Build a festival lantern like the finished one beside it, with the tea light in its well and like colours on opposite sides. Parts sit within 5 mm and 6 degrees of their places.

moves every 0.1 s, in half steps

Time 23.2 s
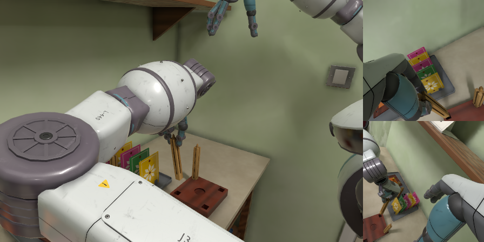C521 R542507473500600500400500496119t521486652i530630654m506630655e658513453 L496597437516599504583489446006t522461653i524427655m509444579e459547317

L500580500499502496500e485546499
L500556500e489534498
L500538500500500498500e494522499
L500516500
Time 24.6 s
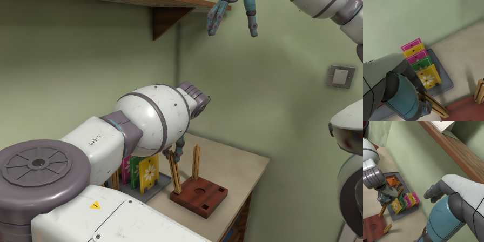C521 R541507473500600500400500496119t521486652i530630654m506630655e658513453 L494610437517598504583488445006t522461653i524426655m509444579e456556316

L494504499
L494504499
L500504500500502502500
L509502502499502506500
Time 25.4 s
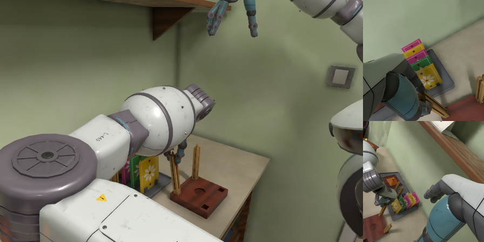C521 R542507473500600500400500496119t521486652i530630654m506630655e658513453 L496611438511599503583493445006t522461653i524426655m509444579e457555319

L513504501499500506500
L513502501499500506500
L513504501498500509500
L513504503498500509500
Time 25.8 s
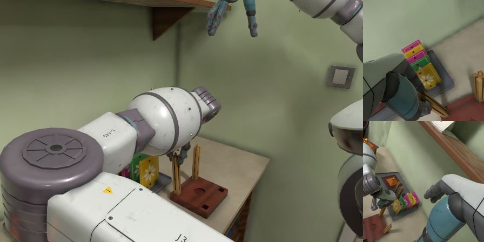C521 R541507473500600500400500496119t521486652i530630654m506630655e658513453 L498612438506600502584496445006t522461653i524426655m509444579e459553321

L513504503499500506500e511484514
L513506501499500506500e511486514
L510506500499500506500
L508510500499500504500
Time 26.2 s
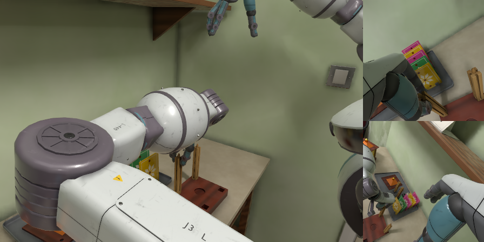C521 R542507473500600500400500496119t521486652i530630654m506630655e658513453 L501613438501600502584500445006t522461653i524426655m509444579e461551324

L507508503499500504500
L506510501
L504510501
L500508500
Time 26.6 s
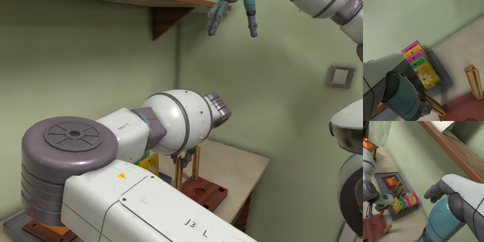C521 R542507473500600500400500496119t521486652i530630654m506630655e658513453 L501615438499600501584501445006t522461653i524426655m509444579e461551326

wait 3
Lt500492498i501508497
Lt500498499i500502499
Lt500501500i500499500
hold
Lt500501500i500499500
hold
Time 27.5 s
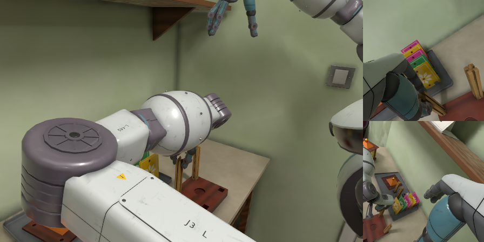C521 R542507473500600500400500496119t521486652i530630654m506630655e658513453 L501615438499600501584501445009t522464653i524424655m509444579e461551326

Lt500503500i499497500
Lt500507500i499491500m500500502
Lt500510500i499488500m500502508
Lt500507500i499491500m500501505
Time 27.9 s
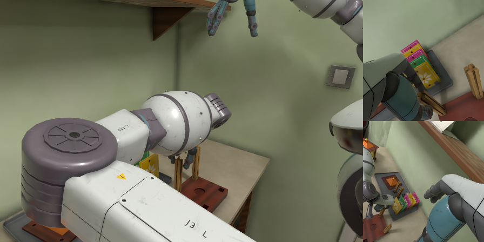C521 R542507473500600500400500496119t521486652i530630654m506630655e658513453 L501615438499600501584501445022t522472653i523414655m509445584e461551326

Lt499503500m500501509
Lm500500507
Lt500499500m500500503
Lm500500503
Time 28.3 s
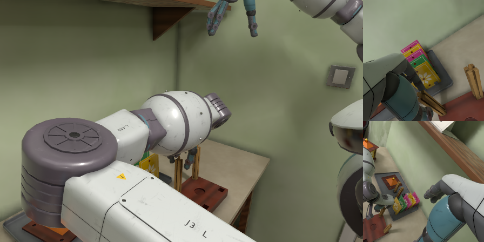C521 R542507473500600500400500496119t521486652i530630654m506630655e658513453 L501615438499600501584501445024t521473653i522412655m509446590e461551326

L500494500
L500474500
L500450500
L498434498e506466491
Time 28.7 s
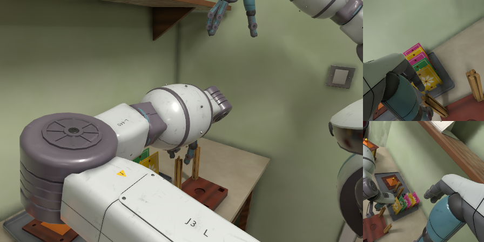C521 R541507473500600500400500496119t521486652i530630654m506630655e658513453 L501609439499600501584501445023t522472653i522412655m509446593e462549325

L487432497e505462485
L458448494e494476471
L427468491500498500500e484494462
L399490486e476508454
